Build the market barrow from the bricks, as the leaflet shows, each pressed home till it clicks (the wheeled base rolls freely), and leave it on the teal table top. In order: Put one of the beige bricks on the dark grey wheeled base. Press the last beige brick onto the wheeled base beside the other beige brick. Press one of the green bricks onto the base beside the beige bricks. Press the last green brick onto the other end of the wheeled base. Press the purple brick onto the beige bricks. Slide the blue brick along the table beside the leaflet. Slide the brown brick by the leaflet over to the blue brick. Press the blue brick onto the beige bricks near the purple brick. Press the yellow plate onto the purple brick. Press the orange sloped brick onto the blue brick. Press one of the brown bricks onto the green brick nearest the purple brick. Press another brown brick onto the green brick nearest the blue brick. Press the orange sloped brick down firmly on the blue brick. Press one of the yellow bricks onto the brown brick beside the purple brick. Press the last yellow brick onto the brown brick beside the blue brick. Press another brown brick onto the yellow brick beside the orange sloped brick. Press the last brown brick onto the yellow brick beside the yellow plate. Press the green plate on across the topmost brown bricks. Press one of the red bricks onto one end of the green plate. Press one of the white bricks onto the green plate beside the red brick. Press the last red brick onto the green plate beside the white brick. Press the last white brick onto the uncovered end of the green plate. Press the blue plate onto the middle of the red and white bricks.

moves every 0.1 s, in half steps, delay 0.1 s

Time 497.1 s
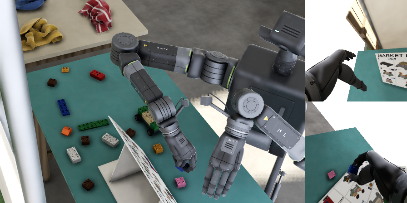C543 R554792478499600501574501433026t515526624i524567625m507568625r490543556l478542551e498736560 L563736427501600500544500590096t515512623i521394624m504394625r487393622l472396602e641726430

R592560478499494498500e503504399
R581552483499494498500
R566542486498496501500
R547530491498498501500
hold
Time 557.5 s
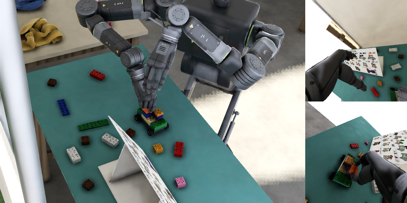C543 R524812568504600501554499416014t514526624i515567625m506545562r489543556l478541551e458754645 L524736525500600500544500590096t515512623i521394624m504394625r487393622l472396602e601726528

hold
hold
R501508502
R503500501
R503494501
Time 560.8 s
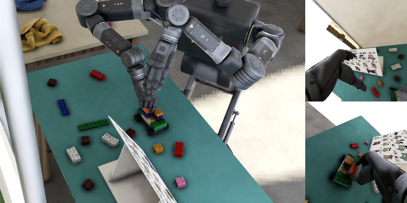C543 R525812568504600502554499416014t514526624i515567625m506545562r489543556l478541551e458754645 L524736525500600500544500590096t515512623i521394624m504394625r487393622l472396602e601726528

R503490501
R503490501
hold
hold
hold
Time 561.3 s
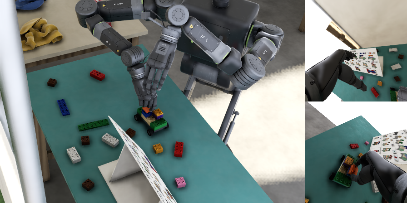C543 R525811568504600502554500416014t514526624i515567625m506545562r489543556l478541551e458754644 L523736525500600500544500590096t515512623i521394624m504394625r487393622l472396602e601726528

R502498499t503522493
hold
hold
R501496502501500497500
R501494502502500495500
R500496500
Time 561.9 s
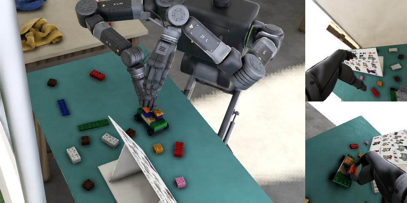C543 R525811568505600503554500416014t514526624i515567625m506545562r489543556l478541551e458754645 L524736525500600500544500590096t515512623i521394624m504394625r487393622l472396602e601726528

R502500499
R503504501
R504508503
R504506503
R504502503
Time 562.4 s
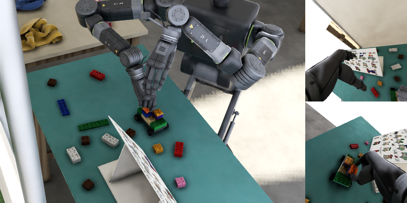C543 R524812568506600503554499416014t514526624i515567625m506545562r489543556l478541551e458754645 L523736525500600500544500590096t515512623i521394624m504394625r487393622l472396602e601726528

R503500501
R499500498
R500504500
R503506501
R504510503
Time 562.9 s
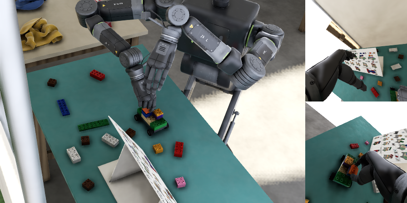C543 R524812568506600503554499416014t514526624i515567625m506545562r489543556l478541551e458754645 L524736525500600500544500590096t515512623i521394624m504394625r487393622l472396602e601726528

R502512504
R502512504
hold
hold
hold
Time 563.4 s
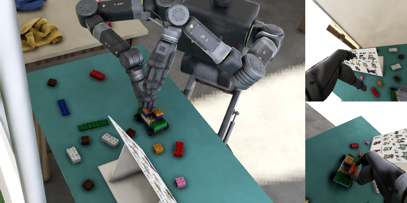C543 R524813568506600503554499416014t514527624i515567625m506545562r489543556l478541551e458755645 L524736525500600500544500590096t515512623i521394624m504394625r487393622l472396602e601726528

R502510504t504531488i505470488m500500501
R502512504t506537484i507465484
R502514504t505537484i505464483
R503516505
Rm500500499
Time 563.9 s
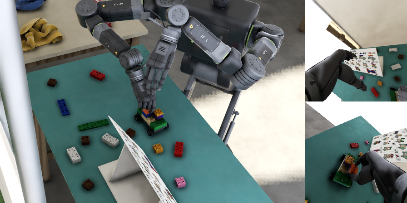C543 R524813568506600502553498415013t515528624i516567625m506545563r489543556l478541551e458755645 L523736525501600500544500590096t515512623i521394624m504394625r487393622l472396602e601726528

hold
hold
R501518506
R501522506
hold
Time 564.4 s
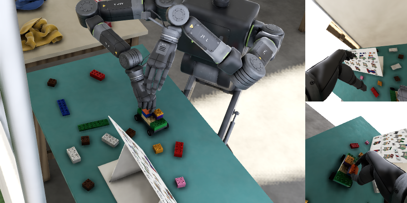C543 R524814568507600502554498416013t514528624i516567625m506545562r489543556l478541551e458755646 L524736525500600500544500590096t515512623i521394624m504394625r487393622l472396602e601726528

hold
hold
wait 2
Li501500500r500508501l500501501
Li502500500m501500500r500538496l502520507
Li502500500m502500500r502563471l505552498
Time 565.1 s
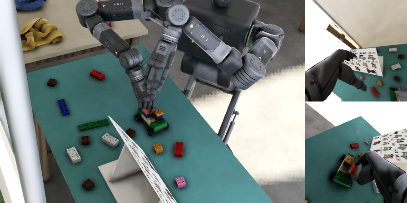C543 R524814568507600502554498416013t514528624i516567625m506545562r489543556l478541551e458755646 L524736525500600500544500590096t515512623i522395624m504394625r487399622l472397603e601726528

Lr502552450l507562471
Lr502524452l505539452
Ll502512464
Ll500499484
hold
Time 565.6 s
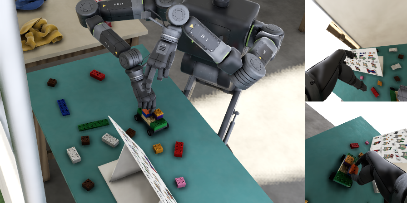C543 R524814568507600502554498416013t514528624i516567625m506545562r489543556l478541551e458755646 L524736525500600500544500590096t515512623i523394624m506394625r490460567l479462563e601726528

R502516504t502520494i502480494 Ll500499497
R503504501t499500500i500499500
R503498501t500499500i500501500 Ll501500499
R502498499t501499500i501501500
Rt501499500i501501500 L500512504t500495501i500509501m500506500e504500498
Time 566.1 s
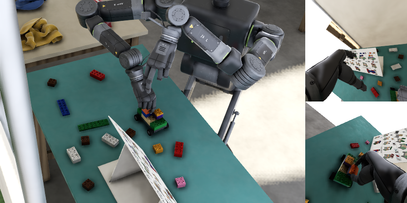C543 R524813568506600503554499416017t514525624i515569625m506545562r489543556l478541551e458755645 L523736525501600500544500590096t515512623i523394624m506394625r490460567l479461560e601726528

Rt500498500i500502500 L497536512500502500500t500489501i500514501m500511500e513500494
R503488501t500491500i500508500m500499504r500498504l500499503 L492564521500504500500t500489501i501513500m500512500e518498491
R503472501i499508500m500499506r500499503 L486586527500506500500t500487500i501511500m500512500e518500491
R492456506500502500500t500495500i499504500m500500507r500498507l501498506 L485598529500506500500t500488500i500512500m500512500e513500494
R470448516500508500500i499500500m500500506r500500504 L483604530501506502500t500488500i500512500m500512500e505514496
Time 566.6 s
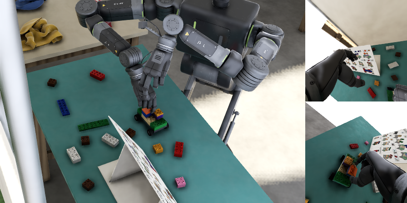C543 R524810568506600503553499415028t514517624i515577625m506544567r490542559l478540554e458754645 L521750529501600500546500589071t515497624i524413625m506410625r490460567l479461560e604726526

R443456529501514502500t501500500m500500505r500500504l500500503 L484602532501506502500t500488500i500505500m500512500
R421476542500520504500i500499500m500500504r500500502l500500502 L482602533501506502500t500496500i500504500m500505500
R408496549500522504500r500500502 L482602533500506500500t500497500m500504500
R402506549500524504500 L483602530500506500500r500500499
R402510549500524504500r500499501l501500501 L485602529500506500500t500488499i499506500m500507499r500500498l500500498
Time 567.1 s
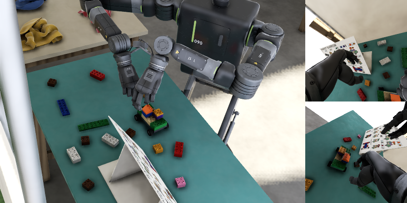C543 R506804576505600502541500409028t515517624i515576625m506544574r490541564l478539559e458747663 L516776536501600500551500586048t515486624i524423625m506422625r490460567l479461560e602735526

R404512550500524504500 L483602530501506502500t500498500i500501500m500501500r500500499l500500499
R403512548499524503500r500499501 L483602530501506502500i500499500l500500501
R403514548499524503500e530482572 L483602530498506501500l500500501
R405514548500524504500e529490561 L483600530498506501500
R411512545500522504500e529490551 L484594527500506500500e484570523
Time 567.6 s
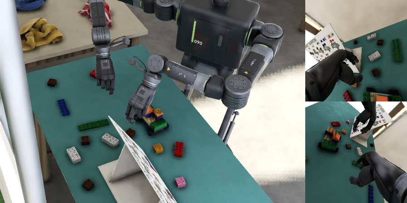C543 R481807589502600501521500402028t515517624i515576625m506544574r490540566l479539559e465741685 L511803544501600500555500583044t515483624i523424625m506424625r490460566l478461560e597751529

R423508539499518503500 L488578521501506502500e490570525
R438510532499516503500 L492566520e493566523
R461504521499510503500 L494542512e495544518
R482502509 L498520505500502500500
R496498502 L500504500
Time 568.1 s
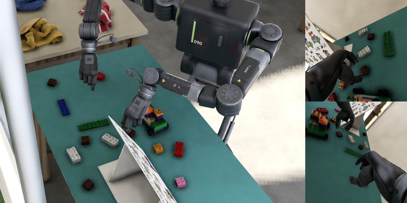C543 R465810597500600499507499400028t515517624i515576625m506544574r490540566l479539559e471739694 L508819549500600500558500581044t515483624i523424625m506424625r490460566l478461560e595766534

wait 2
L503498501
hold
L501506502
L498522501
L498536501e499540516
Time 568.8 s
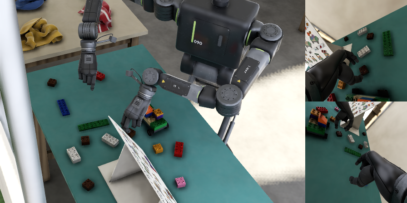C543 R465810597500600500508500400028t515517624i515576625m506544574r490540566l479539559e471738694 L508821549500600500559500581044t515483624i523424625m506424625r490460566l478461560e595767534

L500542500e502548519
L503538501
L502528499
L502518499
hold
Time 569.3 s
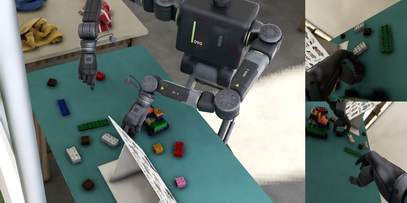C543 R465810597500600500508500400028t515517624i515576625m506544574r490540566l479539559e471739694 L508830549500600500559500581044t515483624i523424625m506424625r490460566l478461560e596775537

hold
hold
Lt500494500i500505500m500505500
hold
Li500505500m500505500
Lt500496500i500505500m500505500
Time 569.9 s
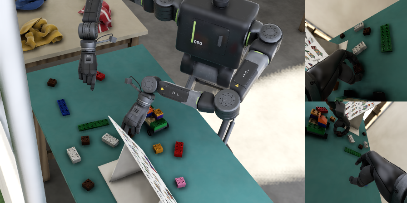C543 R465810597500600500508500400028t515517624i515576625m506544574r490540566l479539559e471739694 L508830549500600500559500581035t515478624i523428625m506428625r490460566l478461560e596775538

Lt500496500i500505500m500505500
Lt500496500i500505500m500505500
Lt500499500i500501500m500501500
Lt500492498i500503499m500503498r500500499l501500499
Lt501484496i499507498m500506497r500500497l501500497
Lt502479494i499510497m500509496
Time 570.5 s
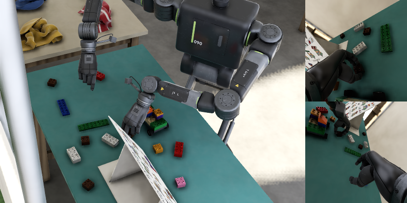C543 R465810597500600500508500400028t515517624i515576625m506544574r490540566l479539559e471739694 L508830549500600500559500581029t515476625i524432626m506432625r490460565l478461559e596775538

L503486501r500500497l501500497
L503466501i499510497m500510497r500500497
L510436502498502501500l501499498
L522410505500506500500r500499497l500500498e509458473
L547404511500516500500e530454461
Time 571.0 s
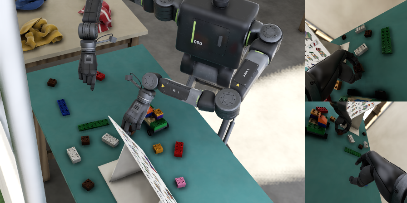C543 R465810597500600500508500400028t515517624i515576625m506544574r490540566l479539559e471739694 L508824549500600500559500581026t515474624i524433625m506433625r490460561l479460555e596773536

L575418517500526500500r500499497l500500498e555462454
L594448524500532500500e576478455
L602474527502534499500e585490459
L594494524502532499500r500499498l500499499
L578504520502526499500
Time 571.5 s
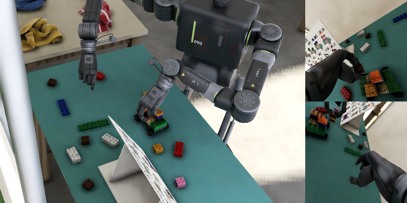C543 R465810597500600500508500400028t515517624i515576625m506544574r490540566l479539559e471739694 L523808553499600499572501569026t515474624i524433625m506433625r490459558l479460553e611765526

L553506514501518497500
L526504508501510497500r500498499l500499499
hold
hold
hold
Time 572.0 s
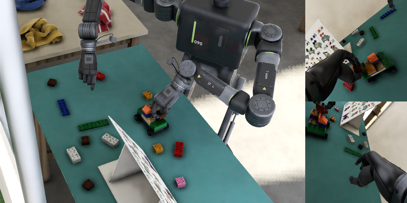C543 R465810597500600500508500400028t515517624i515576625m506544574r490540566l479539559e471739694 L537808557500600500583500556026t515474624i524433625m506433625r490457556l478458551e621766522

hold
hold
L504498498
L503498496
hold
hold
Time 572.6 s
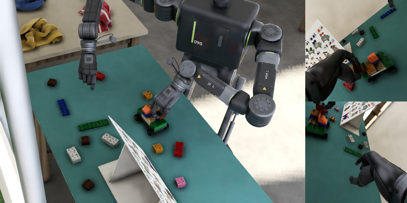C543 R465810597500600500508500400028t515517624i515576625m506544574r490540566l479539559e471739694 L537808556500600500583500556026t515474624i524433625m506433625r490457556l478458551e621766522

hold
L499512498
L497524495
L498530496
L499526498
L500520500
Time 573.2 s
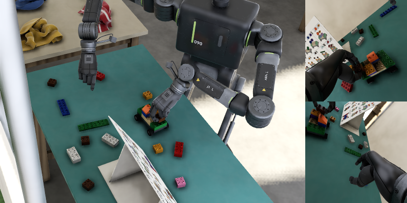C543 R465810597500600500508500400028t515517624i515576625m506544574r490540566l479539559e471739694 L536813556500600500583500556026t515474624i524433625m506433625r490457556l478458551e622768523

L501514502
L501508502499500503500
L500508500
L502510499
L502510499
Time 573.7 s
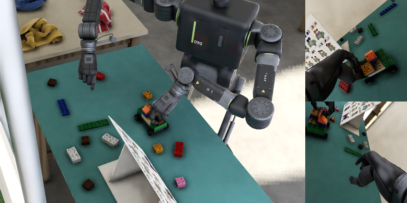C543 R465810597500600500508500400028t515517624i515576625m506544574r490540566l479539559e471739694 L536816556499600500583501556026t515474624i524433625m506433625r490457556l478458551e622770524

L504510498
L504514500t503480494e500500500
hold
hold
hold
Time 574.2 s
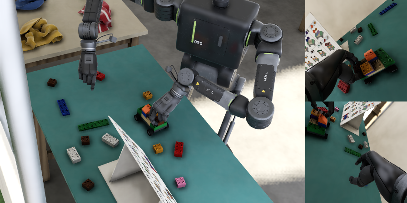C543 R465810597500600500508500400028t515517624i515576625m506544574r490540566l479539559e471739694 L536818556499600499583501556026t515474624i524433625m506433625r490457556l478458551e623770524

hold
L504508498
Rt500497501i501505501m499500504
Rt500488502i503513502m499505523
Rt500479501i506523501m499528544
Rt500476498i506522498m498551543
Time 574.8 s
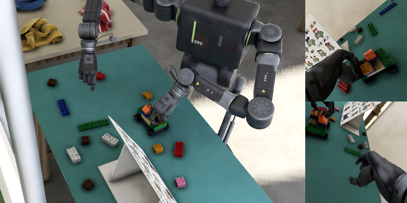C543 R465810597500600500508500400036t515512625i516583627m507544582r490540566l479539559e471739694 L536818556499600499583501556026t515474624i524433625m506433625r490457556l478458551e623770524

Rt500483497i506515497m500549525
Rm503533506
Rm502517500
hold
R498500501500502500500t500502501i500493501m500496500 Lt504476493i498511497m499511496
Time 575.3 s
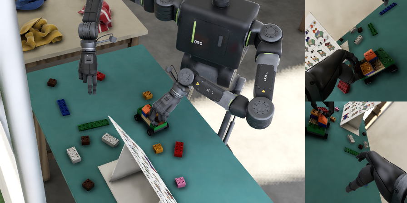C543 R465810597500600500508500400096t515488623i524605624m506600626r490540566l479539559e471739694 L536818556499600499583501556026t515474624i524433625m506433625r490457556l478458551e623770524

R477504511500506500500t500508501i500488501m500488500 L504512500t504471490i498514496m499514495
R453508522502510499500t500511501i500485501m500488500 L504516500t504470489i498515496m499515494
R427512533500514500500t500513501i500488500m500488500 L504516500
R413516540500516500500i500488500m500488500 L506514499501500497500t503477493i499512497m500511496
R406518545501516502500i500488500m500488500 L504506498t501492498i499504499m500504499
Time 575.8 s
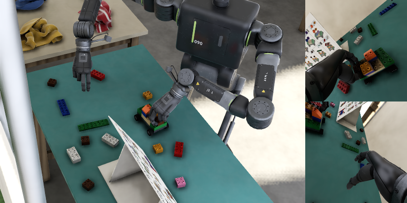C543 R457811601500600500501500400076t515499626i524589625m506591625r490540566l479539559e472738696 L536818556499600499583502556025t515474624i524433625m506433625r490457556l478458551e623771524

R406520545503518501500t500503498i500495500m500490500 L502498499t500501500i499500500m500500501
R406518545500518500500t500508499i500495500m500495500 L502496499t500502500i500499500m500499500
R408516544500518500500t500510500m500497500 Lt500502500i500498500m500498500
R412516542501516502500t500502500i500498500m500498500 Lt500502500i500498500
R421514538501514502500t500511499i499493499m500493498r500500499l500500499 L502494499t500505500i500495500m500494500r500501501l500501501
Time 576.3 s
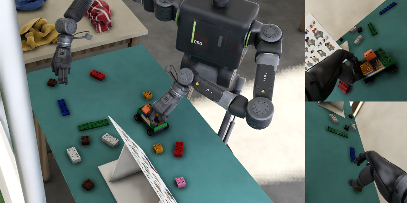C543 R433816613501600500486500401052t515510624i524578625m506578625r490540566l479539559e473738697 L536818556500600500583500556031t515477624i524431625m506431625r490457556l478458551e622770524

R434512534501512502500t500504500i500499500m501500500r500500501l500500501 L502484499t500505500i500494500m500494500r500501502
R448508525501510502500t500502500m500501500l500500501 L501470497t500502500i500498500m500497500r500502506l501502505
R473504513501506502500t500500501i500503500m500503501r500500501 L500458482500504500500t500503500i500497500m500497500r500501504l501501503
R491500504t500501500i500502500 L502454462500508500500r500501506l501501506
Rt500501500i500501500 L502466435500512500500r500501505
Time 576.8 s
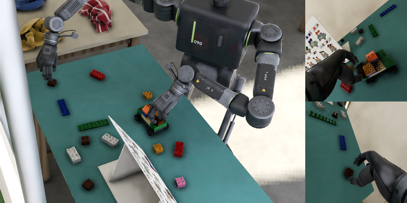C543 R417820620500600500477500403045t515516624i524576625m506576625r490540567l478539560e471740694 L536813555500600500584500555041t515481624i524426625m506425625r490459560l478460555e623768523

L501484420500516500500l500500504e546468485
L501498415501518502500
L501502420501518502500r500500501
L501506433500514500500
L499504447500510500500
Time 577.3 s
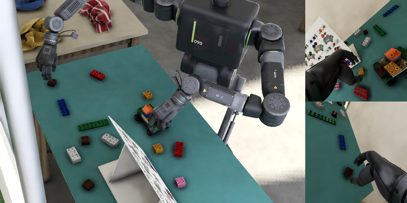C543 R417820620500600500477500403045t515517624i524577625m506576625r490540567l478539560e470739694 L536809537500600500590500543045t515483624i524424625m506423625r490460565l478461560e633761520

L501502471500506500500
hold
hold
hold
hold
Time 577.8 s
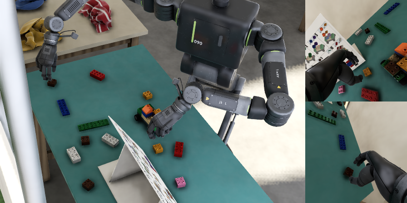C543 R417820620500600500477500403045t515517624i524577625m506576625r490540567l478539560e470739694 L536810530500600500592500539045t515483624i524424625m506423625r490460566l478461560e635760519

hold
R502496499
L501500502
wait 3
R502512499
R502528499
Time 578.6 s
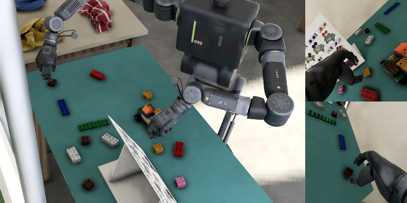C543 R417820620500600500477500403045t515517625i524577625m506576625r490540567l478539560e470739694 L536810530500600500592500539045t515483624i524424625m506423625r490460566l478461560e635761519

R502540499
R502540499
R503532501
R503522501t500503500i500497500m500497500
R503510501t500505500i500495500m500495500
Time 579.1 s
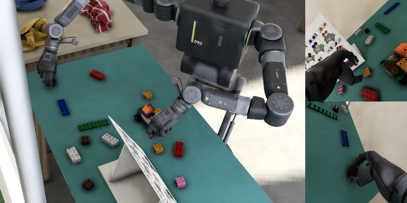C543 R417829620500600500477500403044t515517625i524577625m506576625r490540567l478539560e468741690 L536810530500600500592500539045t515483624i524424625m506423625r490460566l478461560e635761519

Rt500505500m500495500
R502498499t500505500i500495500m500495500
Rt500504500i500495500m500495500
Rt500504500i500495500m500495500
Rt500505500i500495500m500495500
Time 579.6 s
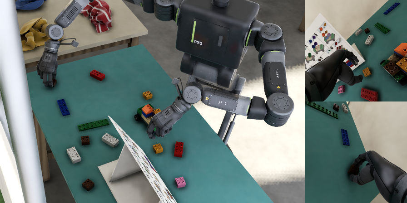C543 R417830620500600500477500403030t515524625i524568625m506568626r490540567l478539560e468741690 L536810530500600500592500539045t515483624i524424625m506423625r490460566l478461560e635760519

Rt500502500i500499500m500499500
Rt500509498i500497499m500496498r500500498l501500498
Rt501517495i499494498m500493497r500500497l501500497
R503494501t502521493i499491497m500490496r500500497
R506476499500498500500t502520494r500500497l501500497
R515458495500492500500i499489497m499489496r500500497
R544448481500474500500r500500497l501500498e512500521
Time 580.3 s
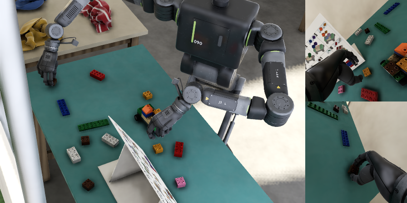C543 R418828620500600500478500402026t516526624i524567625m507567625r490540562l479539556e468741690 L536810530500600500592500539045t515483624i524424625m506423625r490460566l478461560e635761519

R576450468499452498500r500500497l500500498
R596462460499438498500
R602472458500434500500r500501497l500500498
R604480457500434500500
R604484457499434498500
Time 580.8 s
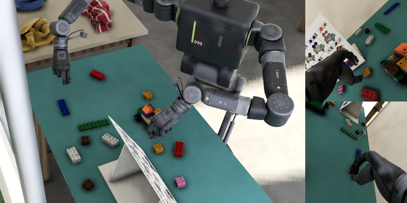C543 R437819612499600500522500402026t516526624i524567625m506567625r490540558l479539553e470741693 L536810530500600500592500539045t515483624i524424625m506423625r490460566l478461560e635761519

R605486456499432498500r500501498l500501499
R605486456500432500500
R604486457500434500500
R603486460502434499500r500502499l500501499
R602486458501434497500
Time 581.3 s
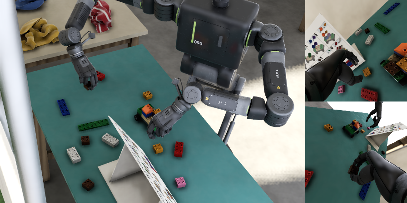C543 R463815601499600500572500430026t516526624i524567625m506567625r490541556l478540552e466742686 L536810530500600500592500539045t515483624i524424625m506423625r490460566l478461560e635761519

R602486458501434497500
R604486457499434498500e472510418
R603486460500434500500e475504410
R604484459500434500500
R604486459500434500500
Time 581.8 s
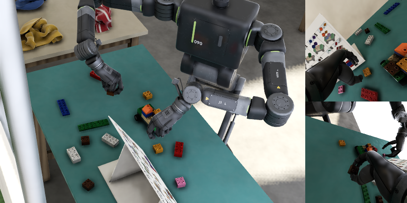C543 R488812590500600500598500481026t516526624i524567625m506567625r490543556l478541551e459744667 L536810530500600500592500539045t515483624i524424625m506423625r490460566l478461560e635760519

R602486458500434500500
R602486458500436500500e499506374
R596486460499440498500e508498374
R590486466499444498500e519502378
R576488473500452500500e523502396
